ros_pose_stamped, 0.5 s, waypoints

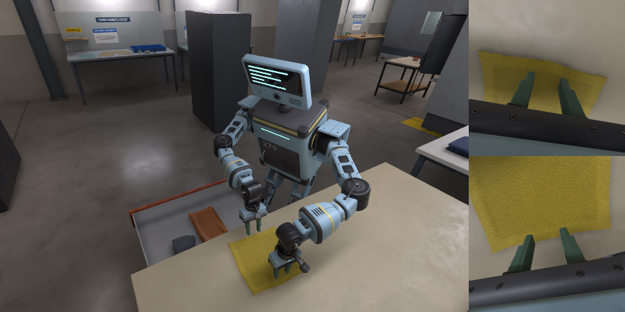R 509 160 878, 9 19 -98, 91 -41 0, 41. L 594 362 876, 0 0 -100, 92 -40 0, 39. Base. Camera 1133 576 1756, -63 -55 -54, -67 75 2
right_pose: {position: {x: 0.5089, y: 0.1596, z: 0.8782}, orientation: {x: -0.834, y: -0.541, z: -0.091, w: 0.057}}
right_gripper: {position: 0.0415}
left_pose: {position: {x: 0.5941, y: 0.3620, z: 0.8760}, orientation: {x: -0.837, y: -0.547, z: -0.001, w: 0.001}}
left_gripper: {position: 0.0390}
base: {forward: 0.0000, left: 0.0000, turn_left: 0.000}

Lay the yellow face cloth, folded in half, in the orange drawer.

right_pose: {position: {x: 0.5064, y: 0.1605, z: 0.8524}, orientation: {x: -0.834, y: -0.541, z: -0.092, w: 0.057}}
left_pose: {position: {x: 0.5932, y: 0.3630, z: 0.8367}, orientation: {x: -0.837, y: -0.548, z: -0.002, w: 0.001}}
